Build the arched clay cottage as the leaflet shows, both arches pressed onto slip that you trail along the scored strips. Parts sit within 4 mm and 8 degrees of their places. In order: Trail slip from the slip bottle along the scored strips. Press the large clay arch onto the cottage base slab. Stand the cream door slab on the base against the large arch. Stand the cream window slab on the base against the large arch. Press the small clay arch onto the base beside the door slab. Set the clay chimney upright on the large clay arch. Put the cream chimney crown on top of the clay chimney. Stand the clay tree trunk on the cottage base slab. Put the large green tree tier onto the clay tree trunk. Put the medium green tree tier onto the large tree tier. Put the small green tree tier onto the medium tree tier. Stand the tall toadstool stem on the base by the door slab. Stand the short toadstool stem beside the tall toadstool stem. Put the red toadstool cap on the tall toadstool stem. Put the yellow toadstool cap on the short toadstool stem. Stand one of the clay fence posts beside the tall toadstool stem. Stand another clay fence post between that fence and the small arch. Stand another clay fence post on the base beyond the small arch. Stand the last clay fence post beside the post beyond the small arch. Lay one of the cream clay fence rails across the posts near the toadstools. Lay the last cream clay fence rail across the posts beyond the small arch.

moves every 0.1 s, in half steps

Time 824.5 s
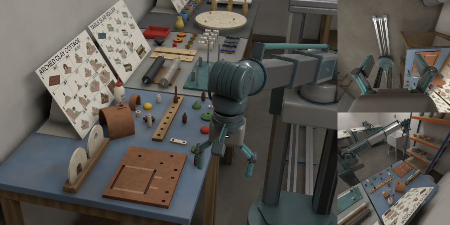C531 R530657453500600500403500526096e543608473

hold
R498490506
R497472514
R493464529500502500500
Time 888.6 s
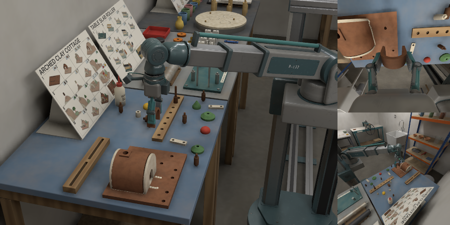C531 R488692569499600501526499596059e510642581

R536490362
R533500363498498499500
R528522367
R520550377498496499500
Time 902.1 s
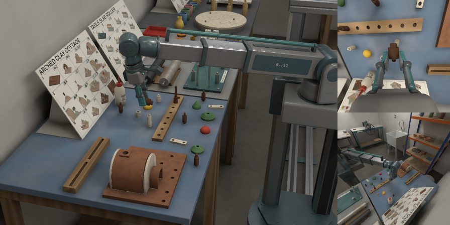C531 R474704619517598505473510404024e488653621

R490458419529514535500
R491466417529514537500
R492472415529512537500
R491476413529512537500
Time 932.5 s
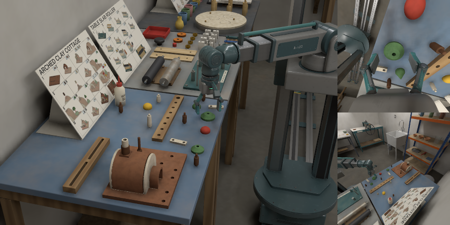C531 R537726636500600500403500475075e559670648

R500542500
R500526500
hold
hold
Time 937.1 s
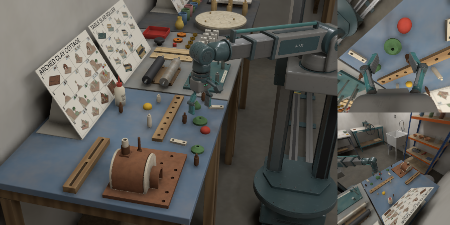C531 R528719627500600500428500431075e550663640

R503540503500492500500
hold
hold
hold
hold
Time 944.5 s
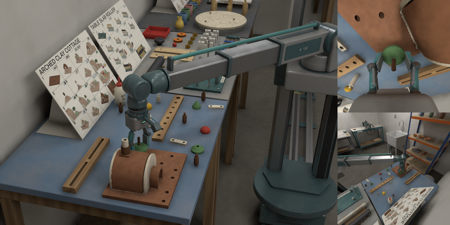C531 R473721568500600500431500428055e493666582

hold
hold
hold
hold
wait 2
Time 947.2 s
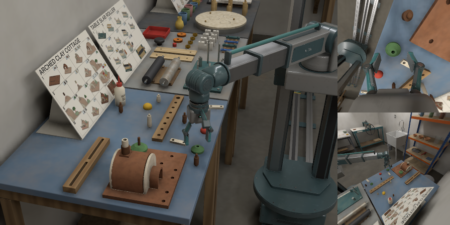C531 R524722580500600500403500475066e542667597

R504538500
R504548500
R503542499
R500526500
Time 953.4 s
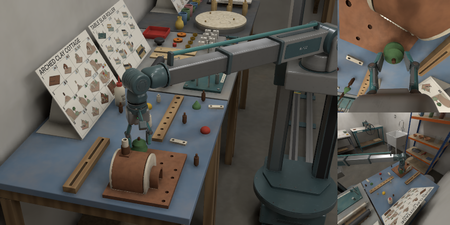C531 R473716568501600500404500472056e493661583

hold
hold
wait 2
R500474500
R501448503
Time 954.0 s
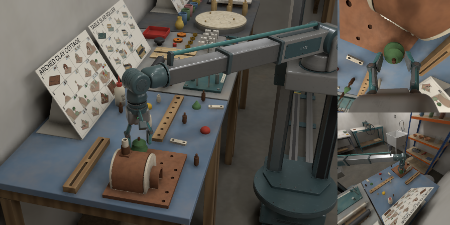C531 R473715568501600500404501472056e493660583

R510428519
R524428539500498500500
R540446569500494500500
R557464592500490500500
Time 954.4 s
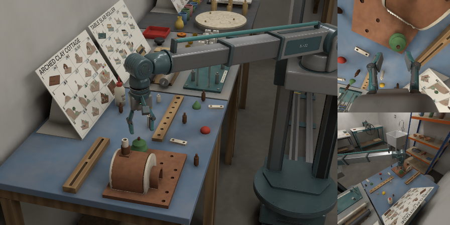C531 R476704573500600500404500471056e496650588

R566486607500488500500
R570500613500488500500
R571508615502488501500
R571510617502488501500
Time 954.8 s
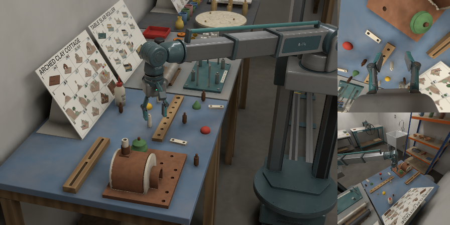C531 R488702592500600500407500464056e508649606

R571510615500486500500
R571510617500486500500
R571512617500486500500
R571512615501488498500
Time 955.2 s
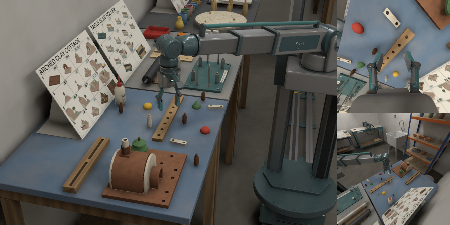C531 R500704612500600500410500457056e521651625

R569512615501488498500
R569512615501488498500
R569512615502486501500
R571514615502486501500
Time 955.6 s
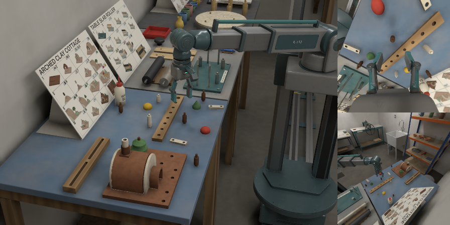C531 R512706632500600500413500450056e534653643

R570520613502486501500
R565528609500488500500
R555540592
R543550572500494500500
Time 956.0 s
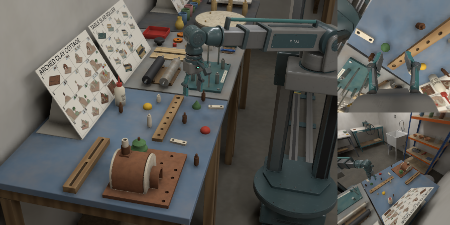C531 R523711650500600499417499444056e546658660

R528550545
R515542523
R505526508
R501512503
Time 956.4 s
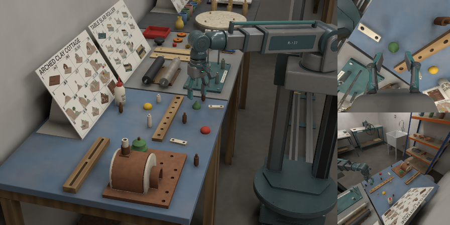C531 R527718656500600500418500443056e550664665

hold
hold
R500518500
R500534500
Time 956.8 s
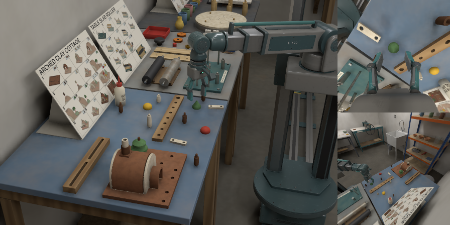C531 R527720656500600500418500443056e550665665

R500550500501500498500
R500554500
R500546500
R500536500
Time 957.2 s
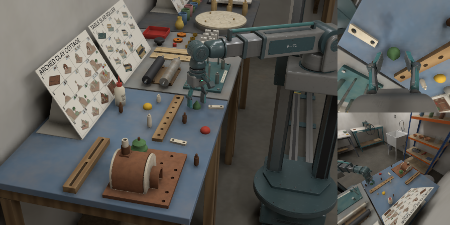C531 R527728656501600500418501443056e550672665

hold
R500510500
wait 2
R500500500500500500460
R500500500500500500460
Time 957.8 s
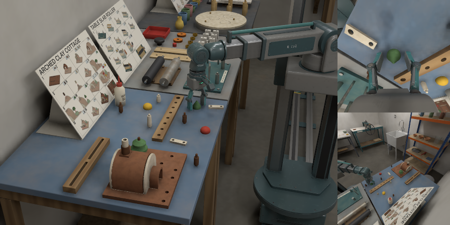C531 R527730656501600500418500443056e550674665

R500500500500500500460
hold
R500500500500500500460
R500500500500500500462
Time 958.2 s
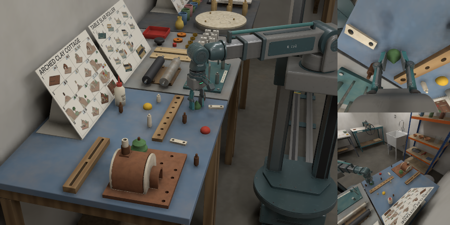C531 R527730656501600500418500443035e550674665

hold
hold
hold
hold
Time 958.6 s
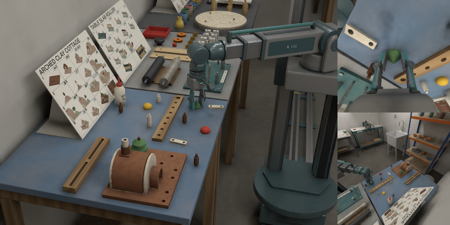C531 R527730656501600500418500443034e550674665

R497472497
R494442489
R479416466
R465408441
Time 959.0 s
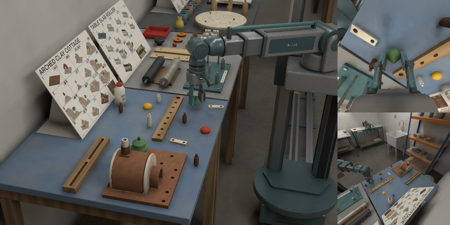C531 R525723654500600500418500443034e549668663

R448418413
R437430396500498500500
R432446386
R429458383
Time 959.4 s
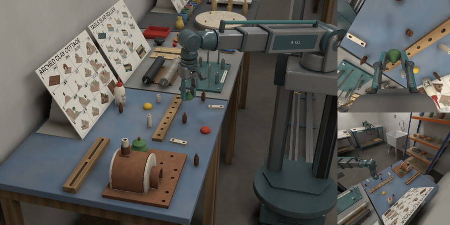C531 R516710638500600500418501442034e538657648

R428468380
R426472380
R427474378
R427474378
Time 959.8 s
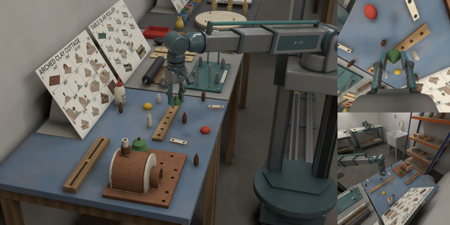C531 R503705618501600500418501442034e525652629

R427474378500498500500
R427476378
R426476380
R427476378
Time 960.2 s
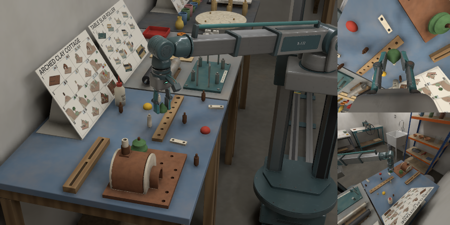C531 R491700597501600501419501442034e511647610

R426480380
R428490380497498501500
R436508394
R446526411
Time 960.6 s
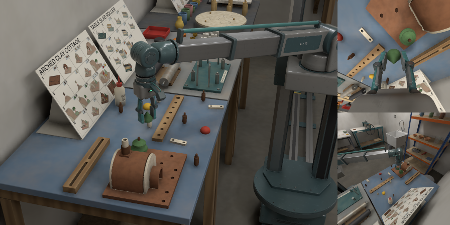C531 R479698577501600500419501441034e499645591

R464536439
R478536464
R491524486
hold
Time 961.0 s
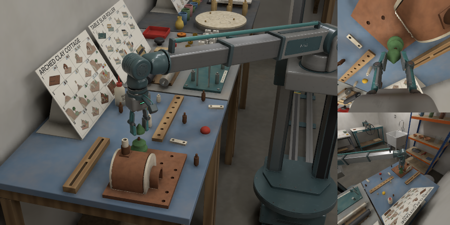C531 R474704569500600500419500441034e494650583

hold
R500500500
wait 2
R499506497
R497510497
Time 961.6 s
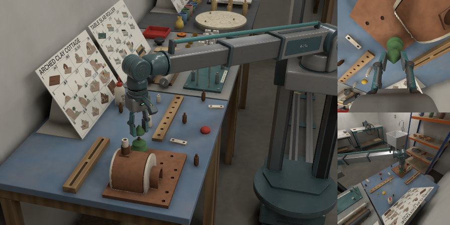C531 R474705568500600500419500441034e494651583

R498514495
R497514497
R499512497
R499510497
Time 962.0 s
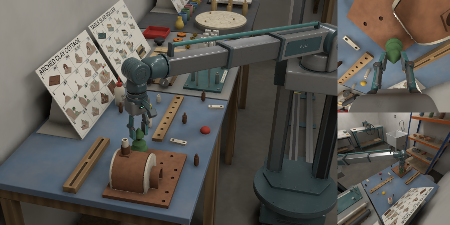C531 R473707568500600500419500441034e493653583

R498510499
R500512500
R500516500
R500520500
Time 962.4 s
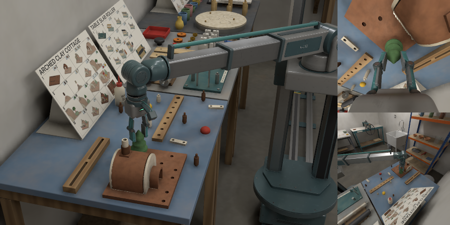C531 R473709568500600500419500441034e493655583

hold
R500508500
hold
hold
R500504500500500500511
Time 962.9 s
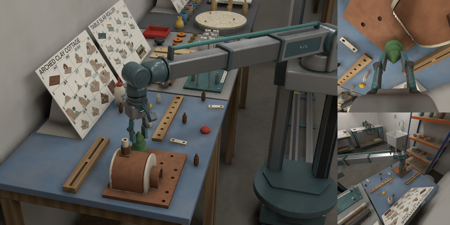C531 R473710568500600500419500441034e493656582

hold
hold
hold
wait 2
R500474500
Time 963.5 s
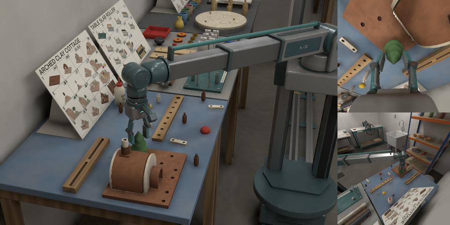C531 R473711568500600500419500441045e493656583

R499448502
R501424509
R503418520500498500491
R508432552502496501500
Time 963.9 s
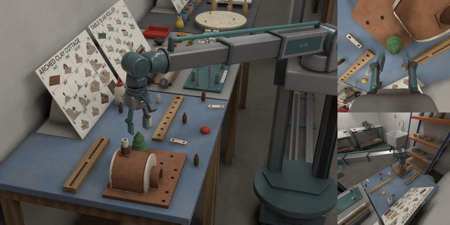C531 R473701569500600500420500441045e493647584

R510456585500494500500
R514484613501492498500
R516506626501490498500
R516518631500488500500
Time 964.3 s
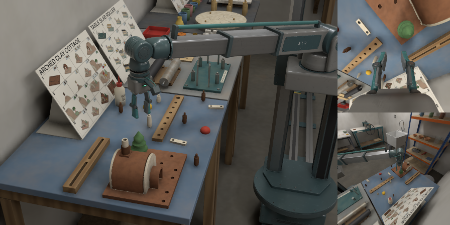C531 R475696586500600500422500437036e496643599

R518526631500488500500
R517534629500488500500
R515544622502490501500
R512554601502492501500
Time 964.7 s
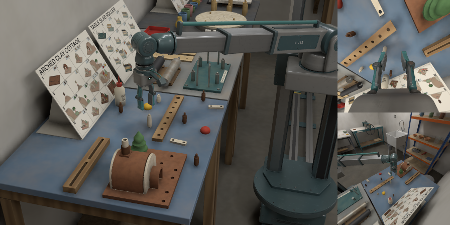C531 R478701608500600500427500432036e500648619

R510560579502494501500
R507554550
R503544527500496500500
R501528509
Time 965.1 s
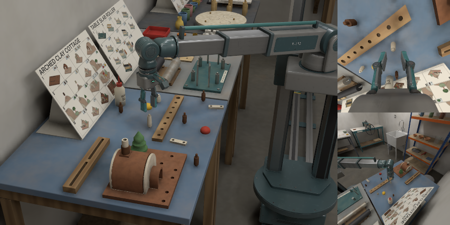C531 R479710618500600500429500430036e502656629

hold
hold
hold
R500520500
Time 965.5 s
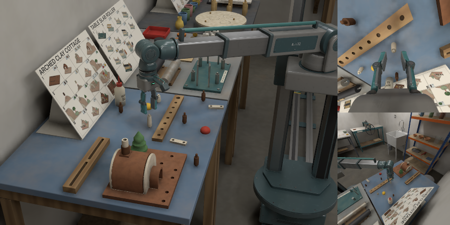C531 R479712618500600500429500429036e502658629

R500540500
R499558502
R499564502
R502554501
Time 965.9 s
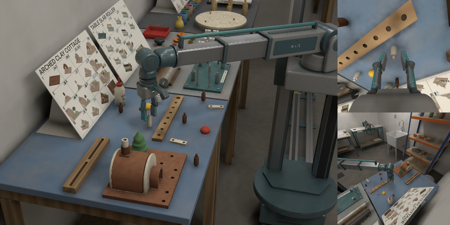C531 R479721619500600500429500429036e502665629

R500542500
R500524500
R500512500
hold
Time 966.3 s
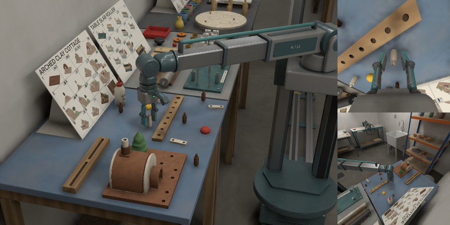C531 R479726619500600500429500429036e502670629

R500500500500500500463
R500500500
hold
hold
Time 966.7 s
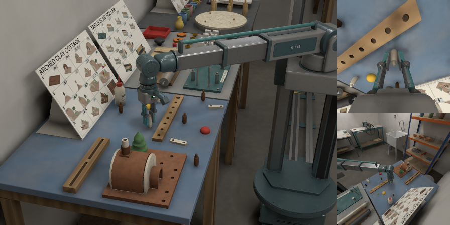C531 R479726619500600500429500429017e502670629

hold
hold
hold
hold
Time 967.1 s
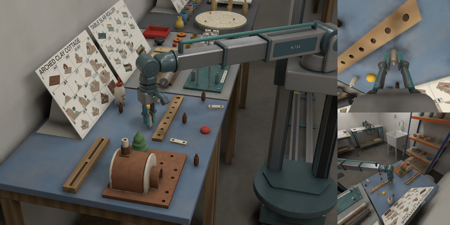C531 R479726619500600500429500429016e502670629

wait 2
R500476494500502500500
R505452482500504500500
R509432454500510500500
R517428423500518500500
